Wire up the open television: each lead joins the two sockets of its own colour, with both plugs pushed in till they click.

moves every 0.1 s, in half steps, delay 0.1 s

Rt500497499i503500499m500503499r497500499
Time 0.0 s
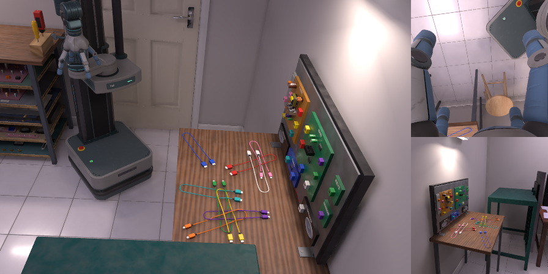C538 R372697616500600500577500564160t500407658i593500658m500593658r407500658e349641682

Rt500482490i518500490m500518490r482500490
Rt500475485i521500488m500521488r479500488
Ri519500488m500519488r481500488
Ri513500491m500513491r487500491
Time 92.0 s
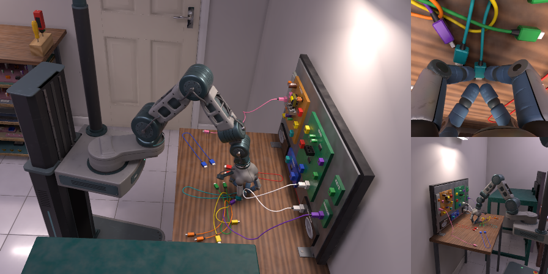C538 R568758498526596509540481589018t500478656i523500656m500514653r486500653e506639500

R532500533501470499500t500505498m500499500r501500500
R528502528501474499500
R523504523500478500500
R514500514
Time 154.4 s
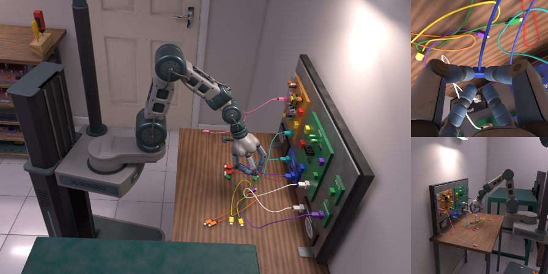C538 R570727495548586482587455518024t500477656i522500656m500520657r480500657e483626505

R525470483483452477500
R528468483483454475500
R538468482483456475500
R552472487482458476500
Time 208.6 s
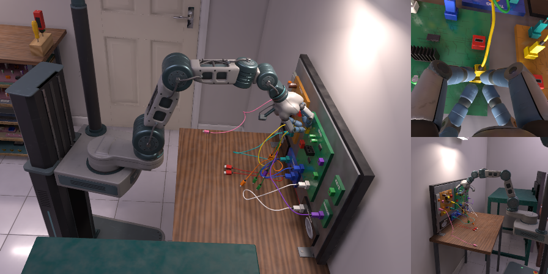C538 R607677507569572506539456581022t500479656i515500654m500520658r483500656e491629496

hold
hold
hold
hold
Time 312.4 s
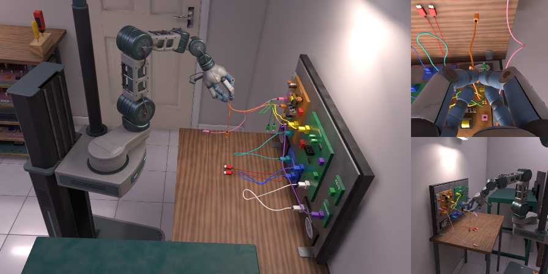C538 R542695572558581495563459566020t500486659i511500658m500526658r475500657e451625535

R497534497500500503500
R499532496
R499530496
R497530494
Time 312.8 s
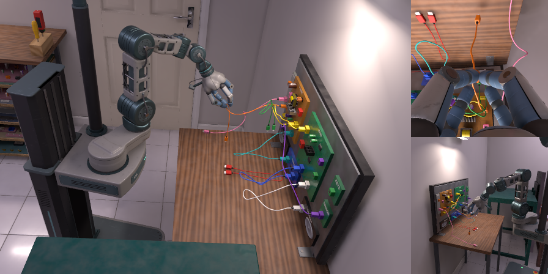C538 R542703572557582495564459566020t500486659i511500658m500526658r475500657e452625535

R499528493500500503500
R499528490
R497528489
R497526486
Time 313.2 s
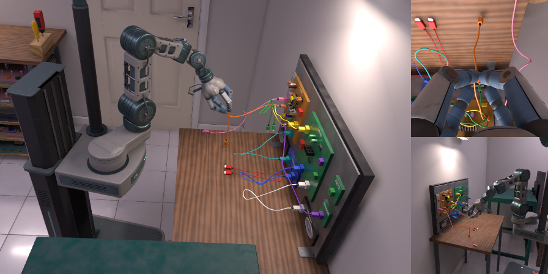C538 R542709570556582495564460566020t500486659i511500658m500526658r475500657e454625536

R497522486
R499520482
R497520480
R499518479
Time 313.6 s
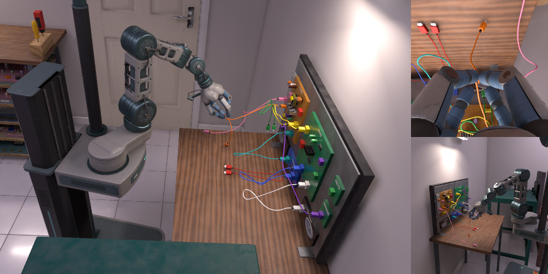C538 R541713568556582495564460566020t500486659i511500658m500526658r475500657e455625535

R500518477
R501516476
R503516475
R504516476
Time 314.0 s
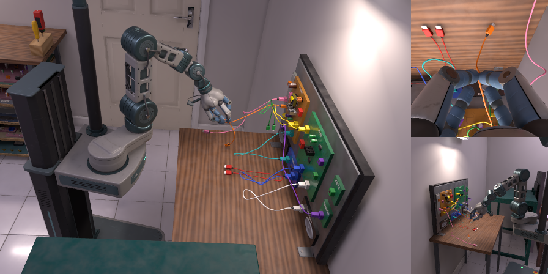C538 R541717562556582495564460566020t500486659i511500658m500526658r475500657e455625534

R509516475
R510516473
R510516473
R511516475
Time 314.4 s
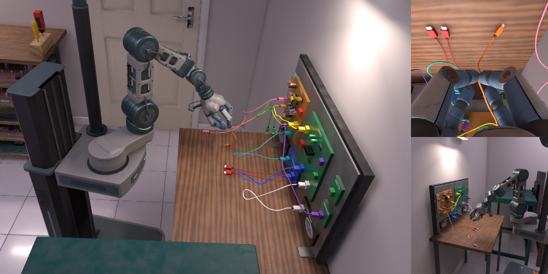C538 R543721557556582495564460566020t500486659i511500658m500526658r475500657e457625532

R514516475
R516518476
R518520476500500497500
R520520477
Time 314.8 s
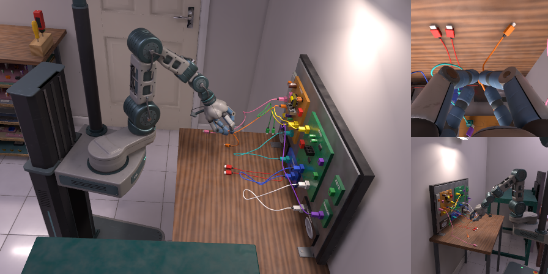C538 R546725552557582495564460566020t500486659i511500658m500526658r475500657e460625531

R521520482500500497500
R524520484500500497500
R525522489500500497500
R525524494500500497500
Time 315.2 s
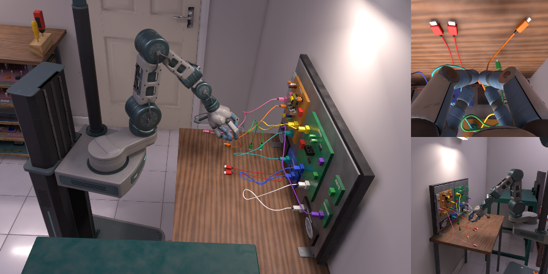C538 R551729548558581495563459566020t500486659i511500658m500526658r475500657e466626532

R525526497501500496500
R524524499
R525524500499500496500
R525524503
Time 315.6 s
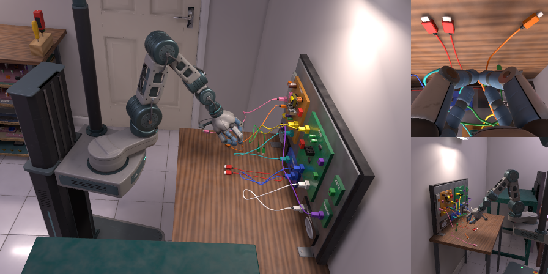C538 R557734547560580495562457566020t500486659i511500658m500526658r475500657e474627534

R521522504500498497500
R513512501
hold
R499500501
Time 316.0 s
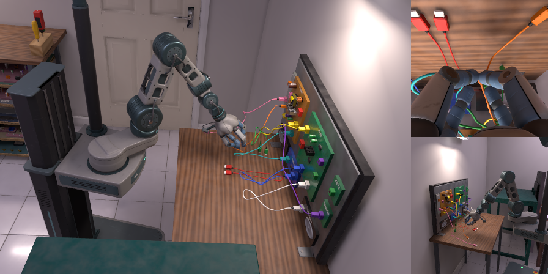C538 R561738548561579495561456566020t500486659i511500658m500526658r475500657e481629537

hold
hold
hold
hold
